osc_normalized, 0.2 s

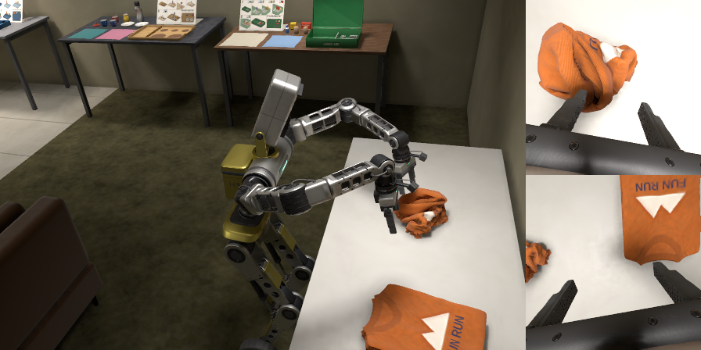R 544 -201 1114, 25 0 -97, 0 -100 0, 110. L 574 182 969, 25 -12 -96, -43 -90 0, 75. Base. Camera 573 -1414 2133, -30 77 -57, 95 31 -9

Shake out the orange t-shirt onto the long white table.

[0.000, 0.000, 0.000, 0.000, 0.000, 0.000, -1.00, 0.048, -0.150, -0.214, -0.003, -0.009, -0.183, -0.36, 0.000, 0.000, 0.000]
